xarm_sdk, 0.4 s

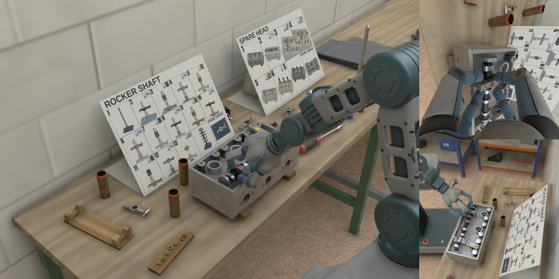R 419 -329 143, 62 -19 -76, 39 -77 50, 37, tips 0 -29 157, 27 0 157, 0 27 157, -29 0 157. Base. Camera 34 570 908, 39 -72 -57, -89 -46 -1
arm.set_servo_cartesian([419.2, -329.1, 142.6, 146.6, -23.6, 41.4])
arm.set_gripper_position(196)
arm.move_thumb(0.0, -29.2, 157.1)
arm.move_index(27.3, 0.0, 156.9)
arm.move_middle(0.0, 26.9, 156.8)
arm.move_ring(-29.1, 0.0, 157.3)
base.move(0.0, 0.0, 0.0)

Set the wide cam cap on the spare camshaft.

arm.set_servo_cartesian([419.7, -330.1, 166.1, 146.6, -23.6, 41.4])
arm.set_gripper_position(233)
arm.move_thumb(0.0, -33.1, 157.0)
arm.move_index(32.9, 0.0, 157.0)
arm.move_middle(0.0, 33.1, 157.4)
arm.move_ring(-32.9, 0.0, 157.3)
